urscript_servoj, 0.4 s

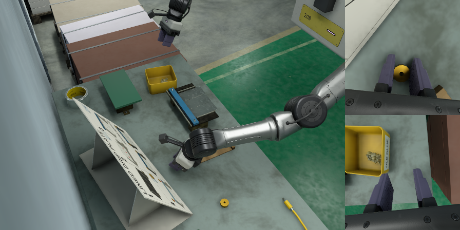R joints 107 64 -127 107 -109 44 -129, 555 -374 1001, 46 9 -88, 3 -100 -8, 36. L joints 61 10 -50 34 -114 60 -40, 748 146 880, 32 -38 -87, -76 -65 0, 26. Torso joints 387. Base. Camera 1030 737 1806, -29 -63 -72, -90 43 -1
servoj([1.8618, 1.1109, -2.2187, 1.8591, -1.8973, 0.7633, -2.2503]) # right
rq_move(157) # right
servoj([1.0731, 0.1823, -0.8694, 0.6009, -1.9939, 1.0438, -0.6934]) # left
rq_move(185) # left
set_torso([0.387])
set_base([0.000, 0.000, 0.0000])

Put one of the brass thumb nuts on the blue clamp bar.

servoj([1.8620, 1.1108, -2.2186, 1.8584, -1.8969, 0.7632, -2.2511]) # right
servoj([1.0703, 0.2285, -0.8799, 0.7202, -2.0059, 1.0914, -0.6152]) # left
rq_move(255) # left
